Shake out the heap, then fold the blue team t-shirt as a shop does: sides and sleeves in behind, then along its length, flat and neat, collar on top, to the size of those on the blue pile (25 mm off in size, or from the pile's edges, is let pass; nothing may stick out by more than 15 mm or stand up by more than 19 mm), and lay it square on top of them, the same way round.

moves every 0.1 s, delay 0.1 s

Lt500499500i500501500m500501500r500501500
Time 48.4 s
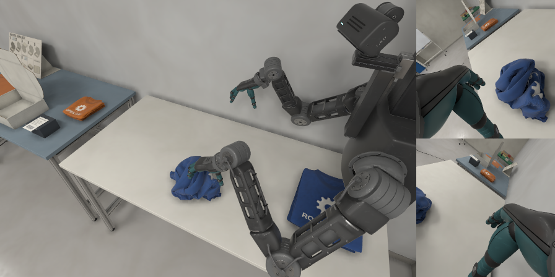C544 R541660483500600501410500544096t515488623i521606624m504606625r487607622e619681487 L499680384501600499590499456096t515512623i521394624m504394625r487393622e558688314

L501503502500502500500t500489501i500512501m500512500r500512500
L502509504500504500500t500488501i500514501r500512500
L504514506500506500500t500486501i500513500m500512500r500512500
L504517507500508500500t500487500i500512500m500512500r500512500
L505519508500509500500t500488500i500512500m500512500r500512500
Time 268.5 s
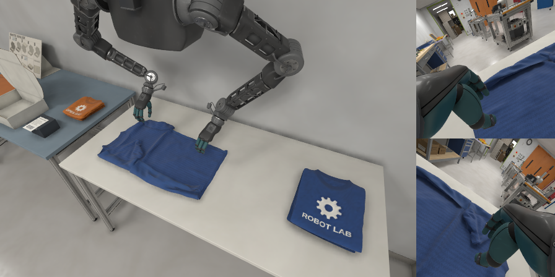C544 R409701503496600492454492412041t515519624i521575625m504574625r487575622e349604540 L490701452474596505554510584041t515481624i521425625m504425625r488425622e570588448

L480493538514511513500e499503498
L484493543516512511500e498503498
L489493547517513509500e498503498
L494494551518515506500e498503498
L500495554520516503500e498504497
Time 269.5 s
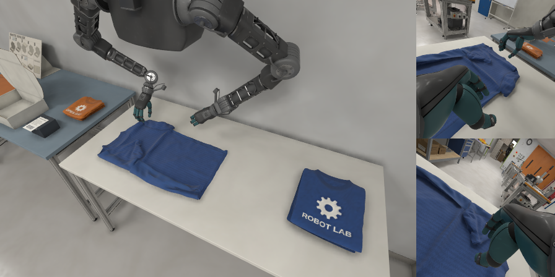C544 R409701503496600492454492412041t515519624i521575625m504574625r487575622e349604540 L489695506482566573585474545041t515481624i521425625m504425625r488425622e568592446

L540511532508514481500e497504496
L545516524503513477500e497505496
L545517514498511477500e497504496
L542518503493507479500e498503497
L539519495489505480500e498503497
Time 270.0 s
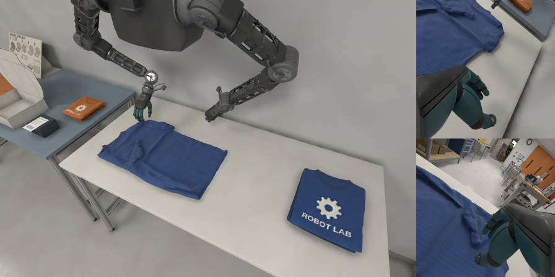C544 R409701503496600492454492412041t515519624i521575625m504574625r487575622e349604540 L512702519522560577577441524041t515481624i521425625m504425625r488425622e566594445

L534519486484502482500e497504497
L528518479481500485500e497503497
L522516474479498489500e497504498
L515513470477496492500e498503498
L508510467476494496500e498503498
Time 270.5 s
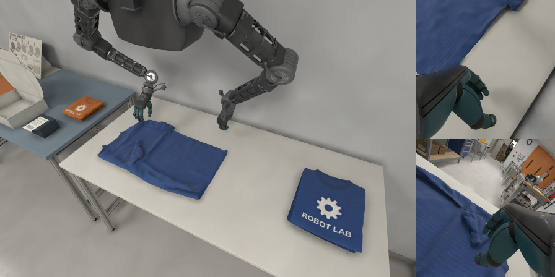C544 R409701503496600492454492412041t515519624i521575625m504574625r487575622e349604540 L528711510540570559560431541041t515481624i521425625m504425625r488425622e565595443

L502507466477493501500e498503498
L497503467478492504500e498502498
L493499468479492507500e498502498
L489497470481493509500e498503498
L488494474483493511500e498503499
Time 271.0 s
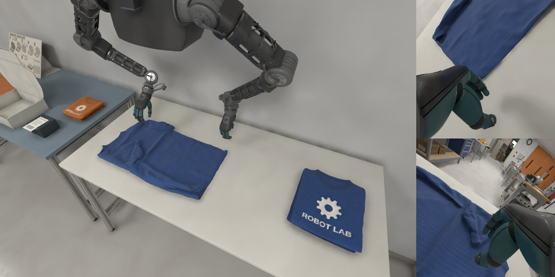C544 R409701503496600492454492412041t515519624i521575625m504574625r487575622e349604540 L528715491533589530553456572041t515481624i521425625m504425625r488425622e564596442

L487492477485493512500e498502499
L487491481487494512500e498502499
L487491484489495511500e499502499
L489491487491496510500e499502500
L491492490494497509500e499501500
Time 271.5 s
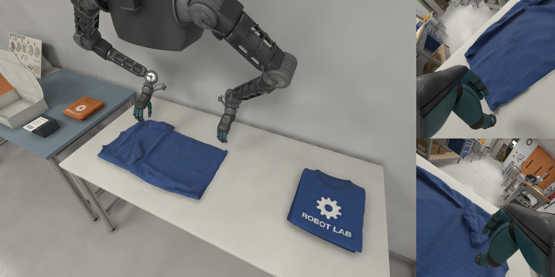C544 R409701503496600492454491412041t515519624i521575625m504574625r487575622e349604540 L520711478509599506549490587041t515481624i521425625m504425625r488425622e564598441

L493494493495497507500e499500500
L496496496497498504500
L497498498498499502500
hold
hold
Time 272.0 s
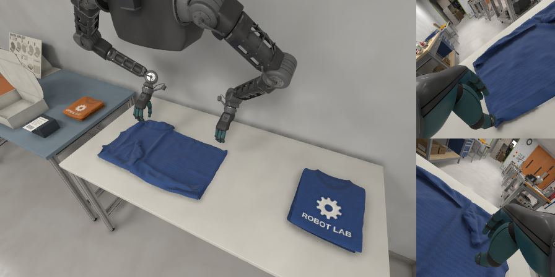C544 R409701503496600492454492412041t515519624i521575625m504574625r487575622e349604540 L517708475500600500546500589041t515481624i521425625m504425625r488425622e563598441

hold
hold
hold
L501500501
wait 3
R500503507t500496500i500505500m500505500r500505500 L500503500
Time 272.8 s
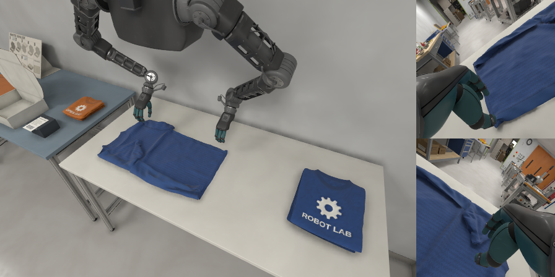C544 R409701503496600492454492412041t515519624i521575625m504574625r487575622e349604540 L517708475500600500546500589041t515481624i521425625m504425625r488425622e563598441

R499506515501500500500 L500506500
R499508523502500499500t500496500 L499508500
R498510526 L499509500
R498511529502500499500 L500511500
R499511531502500499500 L500512500
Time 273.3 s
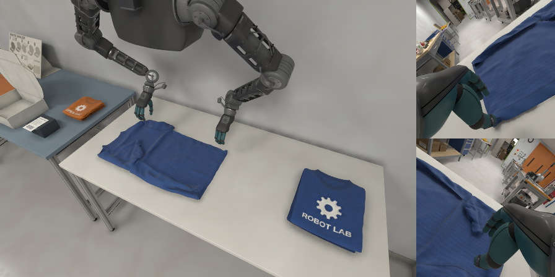C544 R408705515497600495454494412050t515514624i521579625m504579625r487580622e351603542 L517712475500600500546500589041t515481624i521425625m504425625r488425622e561600443

R499512531502500499500e504502502 L500512500
R499512531502500499500 L500512500
R499511529502500499500 L500511500
R499510528503500499500 L500510500
R498509524 L500509501
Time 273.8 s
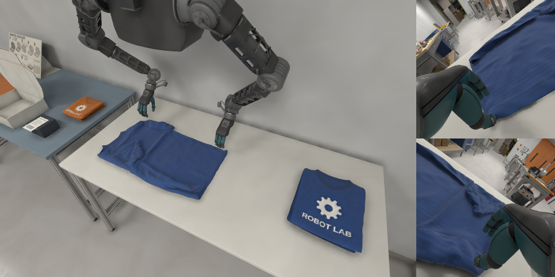C544 R408711531499600498453498412050t515514624i521579625m504579625r487580622e354604544 L517719475500600500546500589041t515481624i521425625m504425625r488425622e558603445

R499507518502500499500 L500507500
R500504511
L500501500
hold
hold
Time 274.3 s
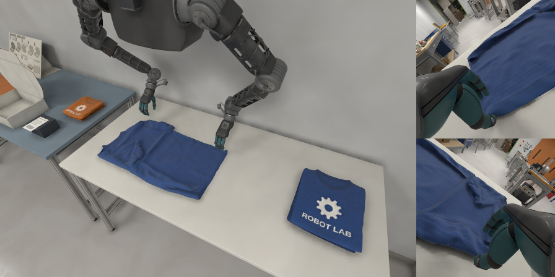C544 R407713536500600500453500412050t515514624i521579625m504579625r487580622e355604545 L517721475500600500546500589041t515481624i521425625m504425625r488425622e557604446

R499505500t500505500i500495500m500495500r500495500 L500504500
R499511500 L501508500
R499516500i500499500m500499500 L501511501
R499519500t501514498i500494499m500497499 L502512501
R499521500t500504500i500497500m500498500 L501514501
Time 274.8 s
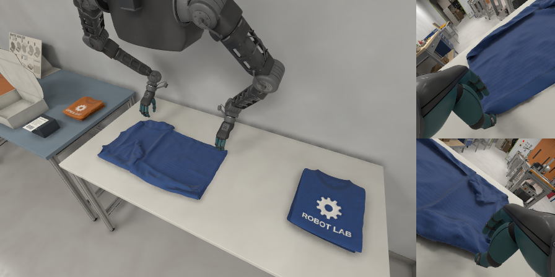C544 R407719536500600500453500412038t515522624i521575625m504575625r487575622e359606544 L518725475500600500546500589041t515481624i521425625m504425625r488425622e555607447

R499522500t500497500i500499500m500499500 L502515500
R499521500 L502515501
R499519500i500502500 L502514501
R499517500 L501512501
R499513500 L501509501
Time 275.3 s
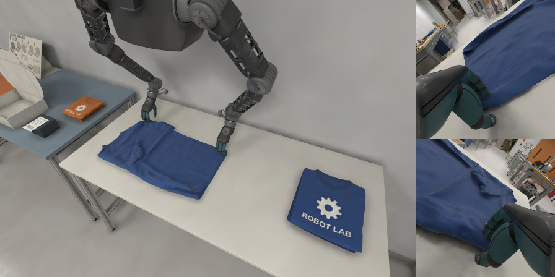C544 R406730537500600500453500412040t515519624i521574625m504574625r487575622e366611541 L518732476500600500546500589041t515481624i521425625m504425625r488425622e550610451

R500507500 L501505501
L501504501501500500500
hold
hold
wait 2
R499500501 Li500501500
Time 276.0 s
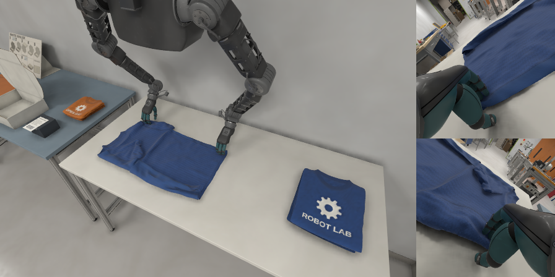C544 R406732536500600500453500412040t515519624i521574625m504574625r487575622e368612541 L519733476499600499546501589041t515481624i521425625m504425625r488425622e549611451

Lm500501501
R500500501
Lt500500501
hold
hold
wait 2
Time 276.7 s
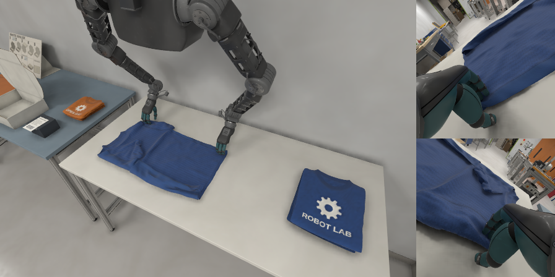C544 R406732537500600500453500412040t515519624i521575625m504574625r487575622e368612541 L519733476500600500546501589040t515480625i521426625m504426625r488425622e549611451

Rt500505500i500496500m500495500r500495500 Lt500494499i500505500m500505500r500505500
R500501501
Ri500496500m500495500r500495500 L501503500i500505500m500505500r500505500
R500501500t500504500i500496500m500495500r500495500 Lt500496500i500505500m500504500r500505500
Ri500496500m500495500r500495500 Lt500497500m500504500r500505500
Rt500504500i500496500m500495500r500495500 Lt500497500i500505500m500504500r500505500
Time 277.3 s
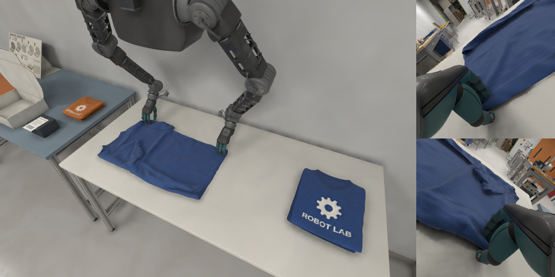C544 R406732537500600500453500412027t515525624i521569625m504566625r487567622e368613541 L518733475499600499546501589027t515474624i521431625m504433625r488433622e549611451

Rt500504500i500496500m500495500r500495500 Lt500497500i500505500m500504500r500505500
Rt500504500i500496500m500495500r500495500 Lt500497500m500504500r500505500
Rt500504500i500496500m500495500r500495500 Lt500497500i500505500m500504500r500505500
Rt500504500i500496500m500495500r500495500 Lt500497500m500504500r500506500
Rt499504500i500495500m500495500r500495500 Lt500496500i500504500m500504501r500506500
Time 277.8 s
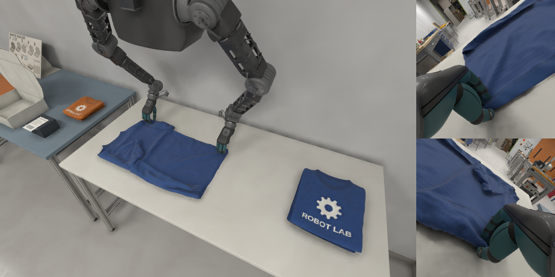C544 R406732536500600500453500412015t516531624i521563625m504559626r487559622e368613541 L518733475499600499546501589017t515469624i521437625m504439625r488441622e549611451

Rt499504500i500495500m500494500r500495500 Lt500496500i500505500m500504501r500506500
Rt500504500i500495500m500494500r500495500 Lt500496500m500504500r500506500
Rt500505500i500495500m500494500r500495500 Lt500496500i500505500m500505500r500506500
Rt500505500i500494500m500494499r500494500 Lt500496500i500505500m500504500r500506500
R500501501t500505500i500494500m500494499r500494500 Lt499495500i500505500m500504500
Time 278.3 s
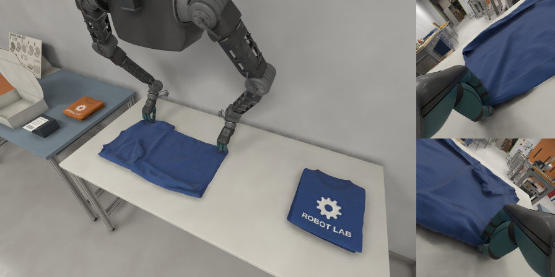C544 R406732536500600500453500412002t515536625i521556626m504551626r487551622e368612541 L518733475499600499546501589005t516464624i521444625m504446625r488451622e549611451

Rt500506499i500493499 Lt499495500i500505500m500504500
Rt500508499i500492498 Lt500494500i500499500m500504501
Rt500505499i500495499m500497499 Lt500492500i500499500m500504501
Rt502519493i499490496m501493496 Lt500495499i500502500m500501500
Rt504533485i498481492m502488494 Lt501482493i499511497m500504498
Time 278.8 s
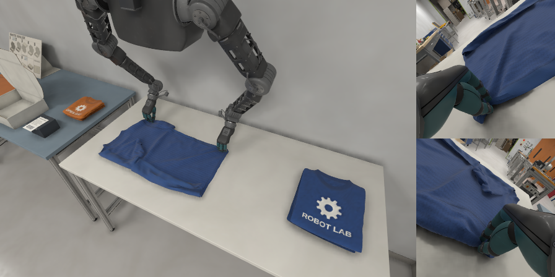C544 R406732537500600500453500412000t515537626i521552626m503550626r487547622e368612541 L519732476499600500546501589000t515462626i521444626m504449626r488453622e550610451

Rt505542478i498476488m502486492 L501504501t503468484i498520492m501509495
Lt505459477i498524488m501512493
hold
Ri498476488 Li495522489
Li497523489m503509496
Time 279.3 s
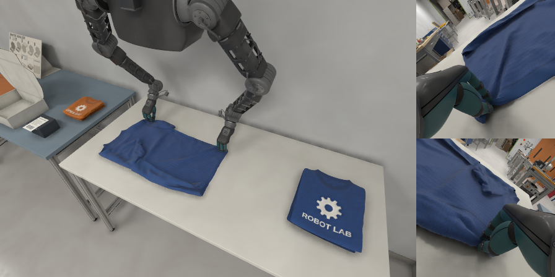C544 R406732537500600500453500412000t516539625i521553626m503548626r487546622e368612541 L518732476499600500546501589000t515461625i521446626m502451624r488453622e550611451

Lt505459478i498524489
Rt504540478 Lm502509495
Li498524488m501510494
hold
hold
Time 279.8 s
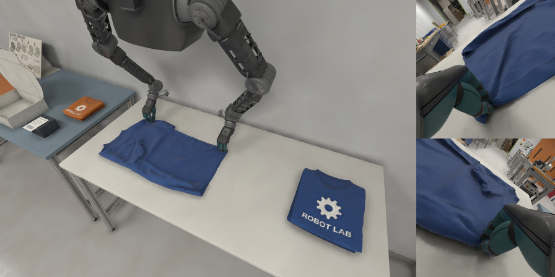C544 R406732537500600500453500412000t516539625i521552626m503548626r487546622e368612541 L518732476499600500546501589000t516461625i521446626m506450625r488453622e550611451

Lm499511494
hold
R499497498501500499500 L501501498501500498500
R497493496502500499500 L500497496503500498500m497511494
R495490494503500499500 L499494494504500498500
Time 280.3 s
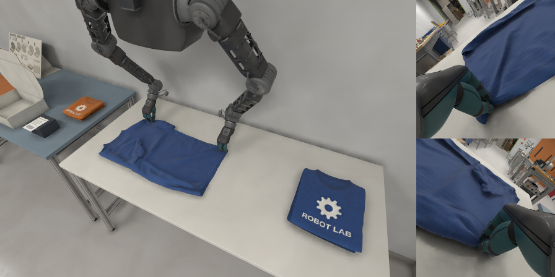C544 R406731536501600502453502412000t516539625i521552626m503547626r487546622e365611541 L519732475501600502546498589000t517461625i521446626m508450625r488453622e551610449

R496488494504500498500 L498490494504500498500
R496487493504500497500e478491498 L497489494504500497500
R496486492504500497500 L497488493504500497500
R495485491504500497500 L497488491504500498500
R494484490505500497500 L497487491505500498500
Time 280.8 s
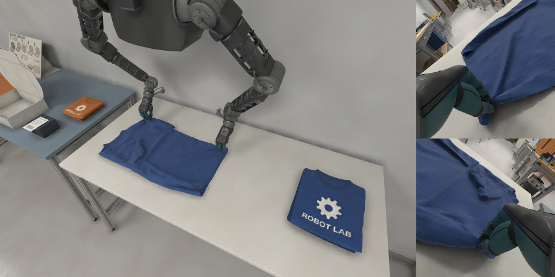C544 R404723532505599509453511412000t516539625i521552626m503547625r487546622e354606541 L518726472505599509546489588000t516461625i521446626m507450625r488453622e557605443

R493484489506500497500 L495487490507500497500
R492485487507500496500 L494487488508500496500e509489479
R492485485508499495500 L494488486508500496500
R491485484508499495500 L494488487508500496500
R491486485508500496500 L495489487508500496500
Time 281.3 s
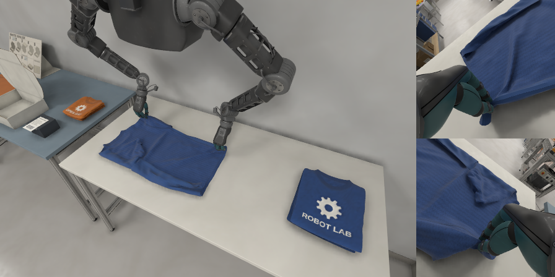C544 R400715526512597523455526414000t516539625i521553626m503547625r487546622e342598539 L515719466512597523545474586000t516461625i521446626m507450625r488453622e562598433

R491489485508500496500 L495491488508501495500
R492491485508500496500 L495493488508501495500
R492493486508500496500 L495495489508500496500
R493496487507500496500 L496496490508500496500
R493497488507500496500 L496497491507500496500
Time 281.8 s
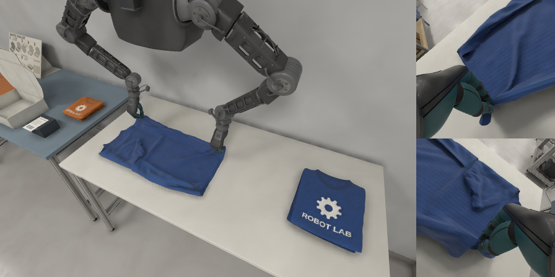C544 R396710519519591536457541419000t516539625i522553626m503547625r487546622e334593536 L513715461520591537542458580000t516461625i521446626m507450625r488453622e564595425

R494498489507500496500 L495499492506500497500
R494499490506500496500 L496500493506500497500
R495499491505500497500 L497499493506500497500
R496499492505500498500 L498499494505500497500
R498500495503500498500 L499500497503500498500
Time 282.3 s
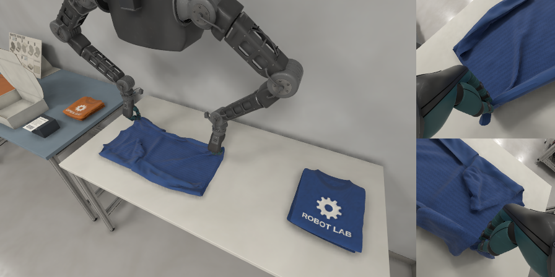C544 R394709514524586546460552424000t516539625i522553626m503547625r487546622e331592532 L511715457524585546540448576000t516461625i521447626m507450625r488453622e563594420

hold
hold
hold
hold
hold
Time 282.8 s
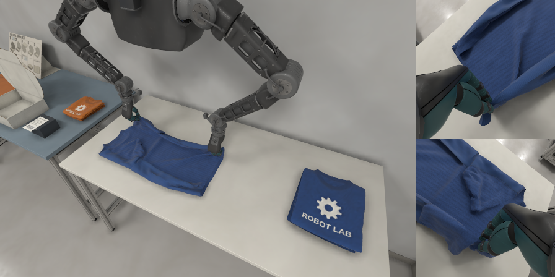C544 R393709514525585547460553425000t516539625i522553626m503547625r487546622e330591532 L511715457525585547539447575000t516461625i521447626m507450625r488453622e562594420

hold
hold
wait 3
R498501496503500499500 L499501497502500499500
R496502493505499498500 L498501494505500498500
R495503489506499497500 L496502491507500496500
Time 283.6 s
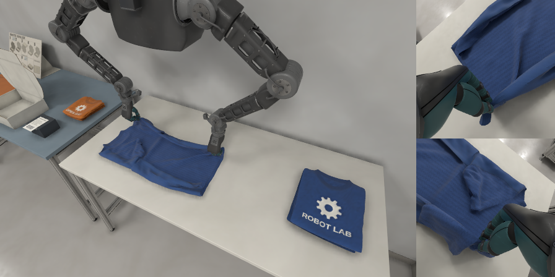C544 R393709513526583549461555426000t516539625i522553626m503547625r487546622e330592531 L511715457526584549539445574000t516461625i521447626m507450625r488453622e562594420

R495503490507500496500 L496502492507500496500
R494503489508500495500e495503484 L495502492508500496500
R494504488509500495500e495504482 L495503491509501495500
R494506486509500495500 L494504489509500495500
R494508488509500495500 L494505490509500495500
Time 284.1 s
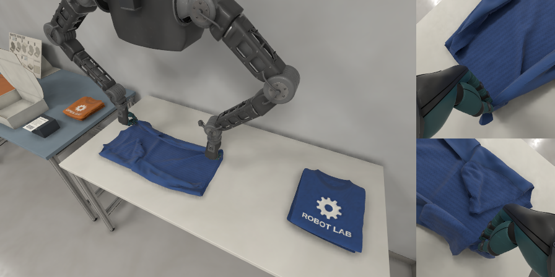C544 R390711507532572561466569436000t516539625i522553626m503547625r487546622e328594523 L509716452532572561533431564000t516461625i521447626m507450625r488453622e558596413

R494509488509500495500 L495507490509500495500
R494510488509500496500 L495508490509500496500
R494511489508500496500 L496508491508500496500
R495512490507500496500 L496508492508500496500e484508490
R495512491507499496500 L496509492507500496500
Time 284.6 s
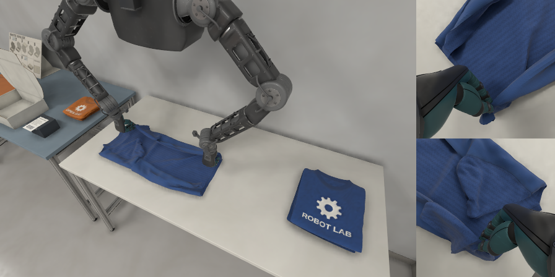C544 R388716502537560570472580447000t516539625i522553626m503547625r487546622e328597515 L507719448537560571528420554000t516461625i521447626m507450625r488453622e552599409

R496511491507499497500 L495509491506501496500
R497510492506500497500 L497508494506501497500
R497509494505500498500 L497506494505500498500
hold
R500502499 L499501498501500499500
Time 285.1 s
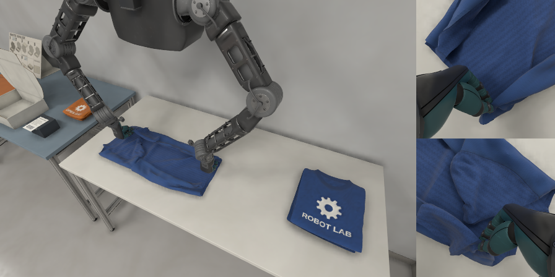C544 R386721498540550577476586456000t516539625i522553626m503547625r487546622e331602508 L505723444540550576524414544000t516461625i521447626m507450625r488453622e545604406

hold
hold
R500500500500500499500
R500500500
hold
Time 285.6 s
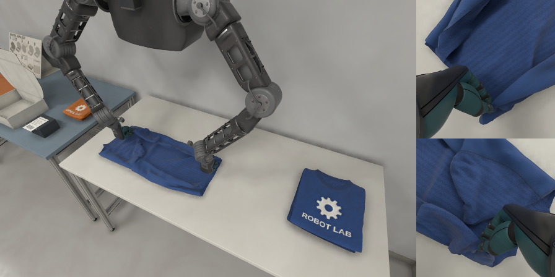C544 R386721498540550577477587456000t516539625i522553626m503547625r487546622e331603507 L505723444541550577523413544000t516461625i521447626m507450625r488453622e544604406

hold
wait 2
R499498498 L500498498
R498496496 L499496496
R496495495 L498496494
R495496495501500500500 L498496494501500500500
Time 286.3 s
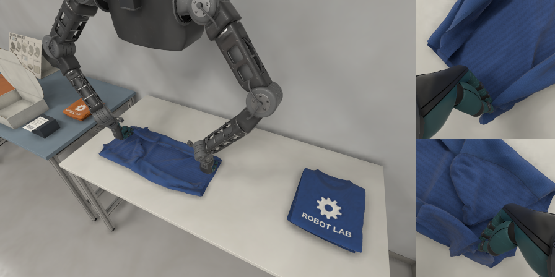C544 R385720496540550577477587455000t516539625i522553626m503547625r487546622e331602507 L504722442540550577523413544000t516461625i521447626m507450625r488453622e545603405

R495496494 L498496493
R496497493 L498496492501500499500
R496498493501500499500 L498498493
R496500494 L497500493
R497503493 L497502493501500500500
